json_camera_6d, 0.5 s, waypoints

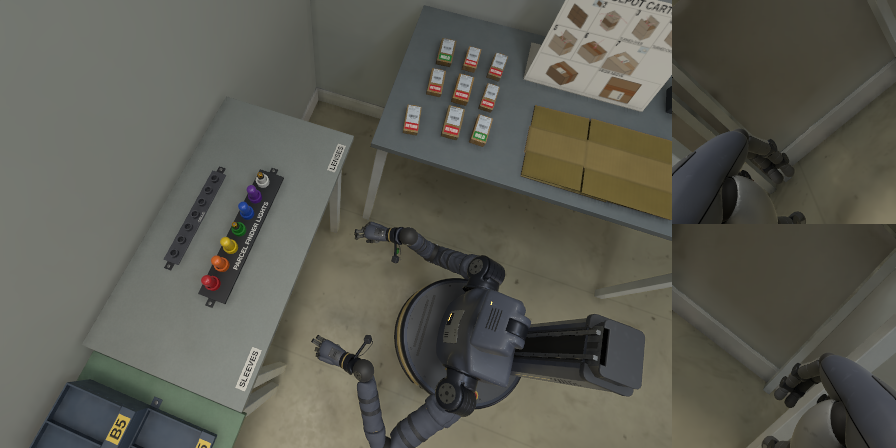R 118 64 1473, -36 21 91, -89 -37 -27, 37, tips 15 21 124, 23 73 125, 7 73 125, -9 40 66, -21 39 59. L -50 469 1330, -34 16 93, 83 52 21, 36, tips 15 -21 124, 24 -72 125, 7 -73 126, -10 -41 66, -21 -39 60. Base. Camera 1777, 0 -34 -94
{"right": {"position": [0.118, 0.064, 1.473], "rotation": [-0.283, 0.903, -0.323, -0.887, -0.375, -0.270], "gripper": 0.037, "thumb": [0.015, 0.021, 0.124], "index": [0.023, 0.073, 0.125], "middle": [0.007, 0.073, 0.125], "ring": [-0.009, 0.040, 0.066], "little": [-0.021, 0.039, 0.059]}, "left": {"position": [-0.050, 0.469, 1.330], "rotation": [0.447, -0.841, 0.305, 0.829, 0.518, 0.211], "gripper": 0.036, "thumb": [0.015, -0.021, 0.124], "index": [0.024, -0.072, 0.125], "middle": [0.007, -0.073, 0.126], "ring": [-0.010, -0.041, 0.066], "little": [-0.021, -0.039, 0.060]}, "base": [0.000, 0.000, 0.000]}

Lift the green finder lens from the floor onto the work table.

{"right": {"position": [0.120, 0.063, 1.474], "rotation": [-0.283, 0.903, -0.324, -0.887, -0.375, -0.270], "gripper": 0.037, "thumb": [0.014, 0.021, 0.124], "index": [0.023, 0.073, 0.125], "middle": [0.007, 0.073, 0.125], "ring": [-0.010, 0.041, 0.066], "little": [-0.021, 0.039, 0.059]}, "left": {"position": [-0.050, 0.467, 1.332], "rotation": [0.447, -0.841, 0.305, 0.829, 0.518, 0.211], "gripper": 0.036, "thumb": [0.015, -0.021, 0.124], "index": [0.024, -0.072, 0.125], "middle": [0.007, -0.073, 0.126], "ring": [-0.010, -0.041, 0.065], "little": [-0.021, -0.039, 0.060]}, "base": [-0.022, 0.003, -0.222]}
